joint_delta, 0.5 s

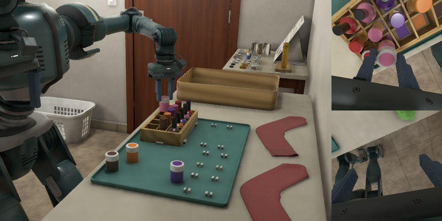R joints 118 76 -89 128 -67 107 -124, 310 -301 270, 0 0 -100, 0 -100 0, 110. L joints 79 94 -83 133 -92 86 4, 294 367 111, 0 0 -100, -58 -82 0, 35. Torso joints 381. Base. Camera 886 -786 520, -43 84 -33, 89 46 2

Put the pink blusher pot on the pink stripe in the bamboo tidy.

R500500500500500500500500 L477496482497472469504494 B500500500
